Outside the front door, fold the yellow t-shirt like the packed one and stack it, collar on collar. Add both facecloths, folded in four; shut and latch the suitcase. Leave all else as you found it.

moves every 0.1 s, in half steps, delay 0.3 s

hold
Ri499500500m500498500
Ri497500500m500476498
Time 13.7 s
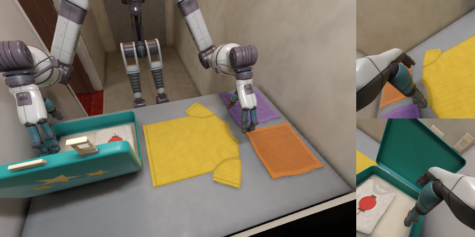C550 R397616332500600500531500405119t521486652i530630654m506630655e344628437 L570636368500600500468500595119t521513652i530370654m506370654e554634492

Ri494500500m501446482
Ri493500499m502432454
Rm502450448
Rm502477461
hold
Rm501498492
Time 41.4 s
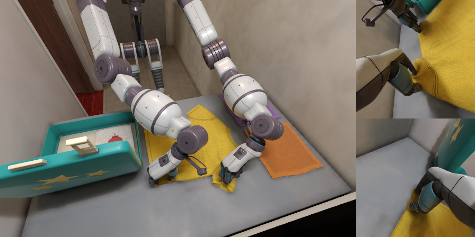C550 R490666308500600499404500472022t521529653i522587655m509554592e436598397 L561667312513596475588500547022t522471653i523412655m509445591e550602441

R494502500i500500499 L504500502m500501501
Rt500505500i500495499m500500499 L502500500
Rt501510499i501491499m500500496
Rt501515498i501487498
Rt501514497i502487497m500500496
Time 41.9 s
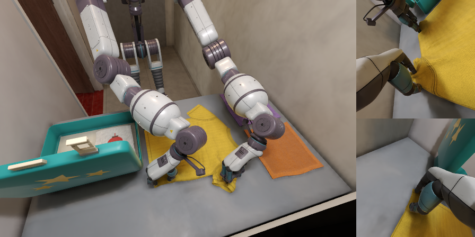C550 R488666308500600499404500472022t521527653i523585654m508554593e435599397 L562667313513596475588500547022t521472653i523412654m509446593e551602441

Rt500507499i501494499m501500496
Rt500501500i500500501m501500496
Rt499496502i499504502m500500496
Rm500500496
Rm500501498 L500502502
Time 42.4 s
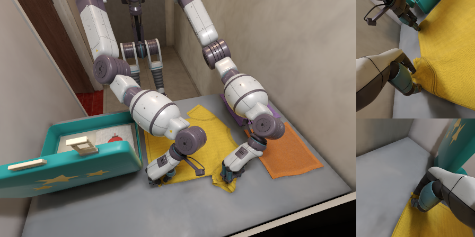C550 R488667308500600499404500472001t522542651i524573652m509554586e435599397 L562667313513596475588500547022t521472653i523412654m509446593e551602441

Ri500501501m500501501
Ri500501501m500500503
Rt500499501m500500504
Rm500500504 L500500500
Rm500500504
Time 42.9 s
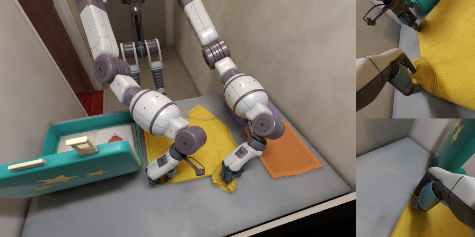C550 R488666308500600499404500472006t521539653i524576654m509555584e435599397 L562667313513596475588500547022t521472653i523412654m509446593e551602441

hold
R500498500m500500503 L500496500i499499500
R500490500 L500490500t500494499i500504499m500500499
R502484500 L500486500t501489498i501509498m500500496
R502480500 L500484500t501486497i502513498
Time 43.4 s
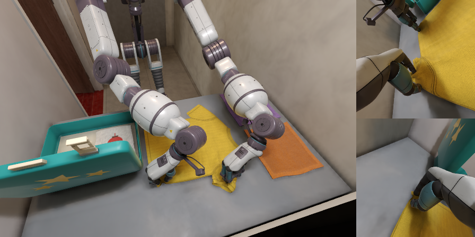C550 R488666308500600499404500472006t521538653i524576655m509554589e435599397 L562667313513596475588500547022t521472653i523412654m509446593e551602441

R502482500t500497500i499504500m499500502 L500486500m500500496
R502484500500498500500t500494500i499508500 L500486500t499508502i499494502m500500503
R504488500500496502500t500492500i498510500m500500502 L498488500m500500503
R502496500500496502500i499507500
L500500500m500500502
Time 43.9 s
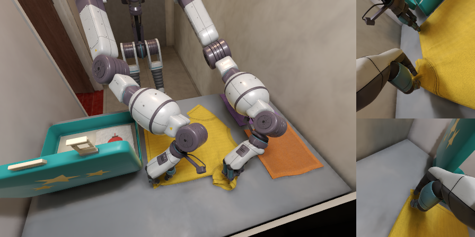C550 R489661308500600499404500472011t521536653i523579655m508555592e433598396 L562663313513596475588500547005t522459651i524423653m509446589e552602442

hold
hold
R506498502500490502500t500499500i500501500 L498496500502496502500
R510494503500482504500 L496494498504490506500t500501500i499499500
R514494505502478506500 L496492498505486508500
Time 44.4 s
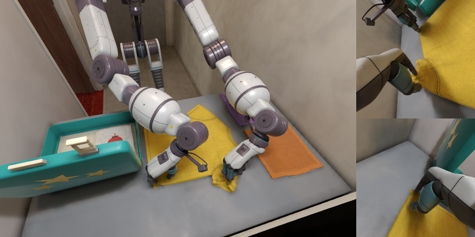C550 R489661308499600499405499470020t521530653i522586655m509555593e433598396 L562662313513596475588500547020t521470654i523414655m509446593e552602442

R514494503502476506500 L496492498505486508500
R514494503502472506500 L496492498505486508500i500499500
R510494505502472506500 L496492496505486510500
R512494505500472506500 L494490496505484510500
R512494503500470506500 L494490496505484510500
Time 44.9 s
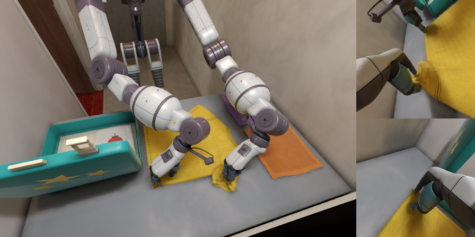C550 R492659309494600499413494451021t521529653i522587655m509555593e431600396 L561660313509598480582504557021t521471654i522413655m509446593e552602442

R510494503501468508500 L496494498505484510500
R508494503501468508500 L496494498505482510500
R508496503502468506500e467500490 L494494498505482510500
R504498500502468506500 L494496498507482511500
R502498500502466506500 L496496496507482511500
